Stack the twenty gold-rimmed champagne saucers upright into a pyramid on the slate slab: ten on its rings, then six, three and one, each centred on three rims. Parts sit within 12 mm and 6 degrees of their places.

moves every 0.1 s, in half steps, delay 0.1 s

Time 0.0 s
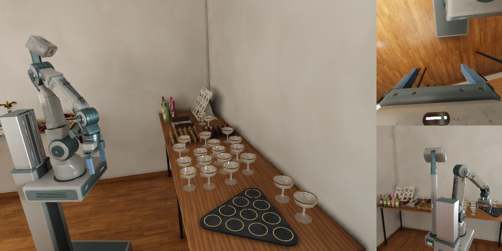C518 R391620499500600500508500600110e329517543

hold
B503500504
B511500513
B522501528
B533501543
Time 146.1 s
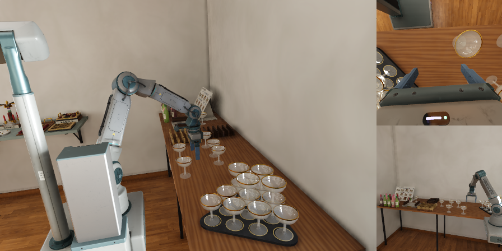C518 R499635549500600500475500597110e430533516

R440530583500474500500
R447532575502480500500
R461536554502486500500
R476536533500490500500
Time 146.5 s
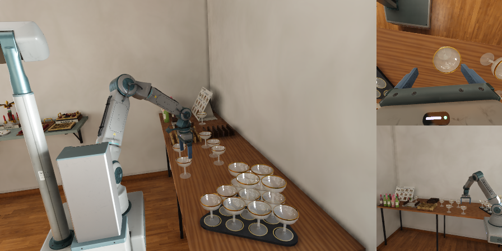C518 R488642565500600500460500592110e427537522

R489526516
R495514507
hold
hold
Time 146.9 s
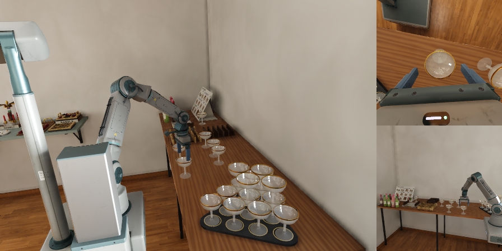C518 R486646567500600500459500591110e427538524

hold
R498516502
R497534506
R497544506
R499540504
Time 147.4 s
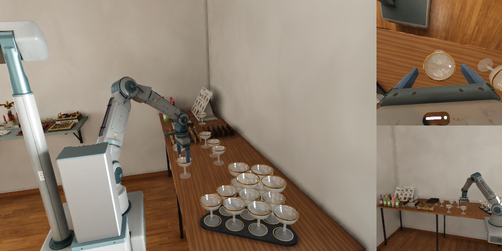C518 R486650568500600500459500591110e428541527

R498528502e501514516
R498516502500500500473
R500504500
hold
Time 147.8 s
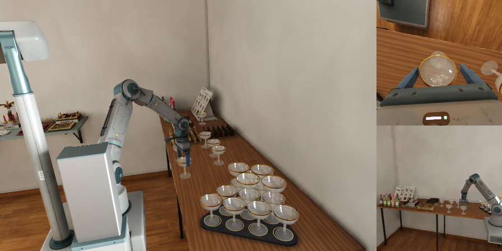C518 R485655568500600500459500591090e428543529

hold
R500498500
R500498500500500500490
hold
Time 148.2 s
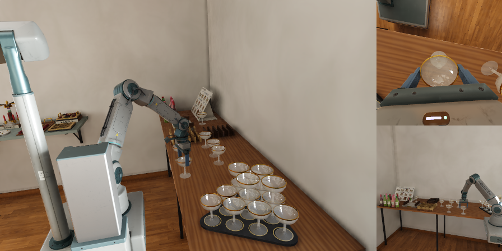C518 R486655568500600500459500591090e428543529

R500498500
R500490498
R501480494
R507460483
